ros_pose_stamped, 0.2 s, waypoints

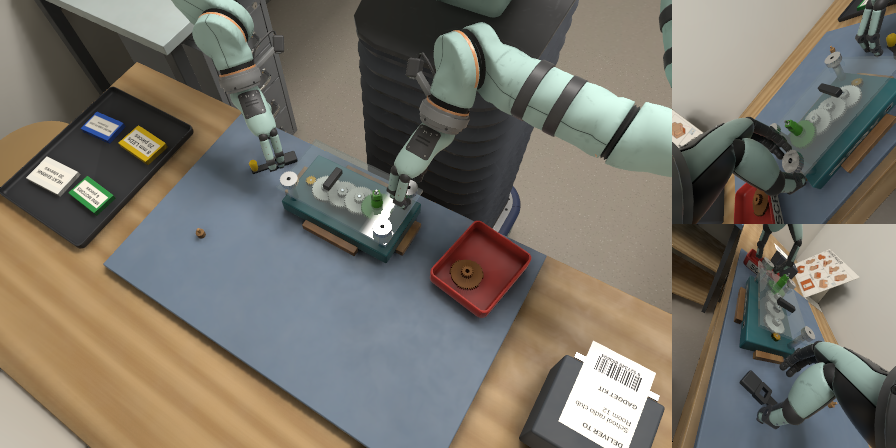R 376 -161 880, 0 0 -100, 62 79 0, 55, tips 12 6 105, 18 73 106, 3 73 105. L 353 91 919, -1 -1 -100, -100 9 1, 31, tips 13 -17 105, 18 -61 105, 3 -61 105. Base. Camera 734 285 1558, -37 -34 -86, -55 83 -10
right_pose: {position: {x: 0.3764, y: -0.1611, z: 0.8796}, orientation: {x: -0.326, y: -0.945, z: -0.001, w: 0.001}}
right_gripper: {position: 0.0549}
right_thumb: {thumb_x: 0.0125, thumb_y: 0.0058, thumb_z: 0.1045}
right_index: {index_x: 0.0176, index_y: 0.0733, index_z: 0.1056}
right_middle: {middle_x: 0.0031, middle_y: 0.0732, middle_z: 0.1053}
left_pose: {position: {x: 0.3535, y: 0.0909, z: 0.9192}, orientation: {x: 0.675, y: -0.738, z: -0.001, w: 0.007}}
left_gripper: {position: 0.0315}
left_thumb: {thumb_x: 0.0133, thumb_y: -0.0170, thumb_z: 0.1047}
left_index: {index_x: 0.0181, index_y: -0.0613, index_z: 0.1053}
left_middle: {middle_x: 0.0031, middle_y: -0.0609, middle_z: 0.1048}
base: {forward: 0.0000, left: 0.0000, turn_left: 0.000}

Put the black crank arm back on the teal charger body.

right_pose: {position: {x: 0.3764, y: -0.1612, z: 0.8796}, orientation: {x: -0.326, y: -0.945, z: -0.001, w: 0.001}}
right_gripper: {position: 0.0552}
right_thumb: {thumb_x: 0.0126, thumb_y: 0.0055, thumb_z: 0.1045}
right_index: {index_x: 0.0177, index_y: 0.0742, index_z: 0.1051}
right_middle: {middle_x: 0.0031, middle_y: 0.0734, middle_z: 0.1054}
left_pose: {position: {x: 0.3534, y: 0.0897, z: 0.9195}, orientation: {x: 0.808, y: -0.589, z: 0.001, w: 0.001}}
left_gripper: {position: 0.0311}
left_thumb: {thumb_x: 0.0135, thumb_y: -0.0164, thumb_z: 0.1047}
left_index: {index_x: 0.0181, index_y: -0.0603, index_z: 0.1053}
left_middle: {middle_x: 0.0030, middle_y: -0.0610, middle_z: 0.1047}
base: {forward: 0.0001, left: 0.0000, turn_left: 0.000}
